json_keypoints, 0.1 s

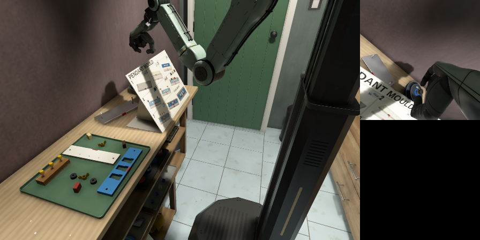R 621 -212 299, -2 -26 -97, 100 -8 0, 18, tips 22 30 129, 23 81 130, 8 52 89, -13 49 79. Base. Camera 65 713 585, 32 -78 -54, -93 -37 -2
{"arm": {"points": [623.3, -181.2, 414.4, 602.1, -210.8, 298.5, 639.6, -213.9, 298.6], "thumb": [22.1, 29.8, 128.7], "index": [22.9, 80.7, 130.2], "middle": [7.8, 52.3, 88.6], "ring": [-13.5, 48.9, 79.4]}, "base": [0.0, 0.0, 0.000]}

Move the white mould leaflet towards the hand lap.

{"arm": {"points": [615.4, -181.8, 397.3, 595.6, -211.5, 281.4, 630.3, -214.4, 281.5], "thumb": [22.1, 32.5, 128.5], "index": [22.8, 80.1, 130.2], "middle": [7.8, 52.4, 89.5], "ring": [-13.5, 49.2, 79.6]}}
